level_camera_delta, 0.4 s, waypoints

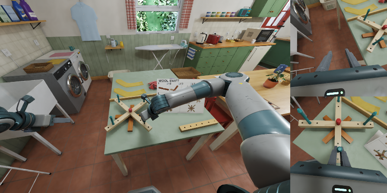R -5 537 406, -28 89 36, 79 0 62, 13. L -469 457 329, -1 81 59, 100 -1 3, 56. Base. Head -10 40. Camera 678, 0 65 76, 100 0 0

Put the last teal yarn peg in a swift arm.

R500514499500500500488 L500500500500500500500 B500500500 E500500
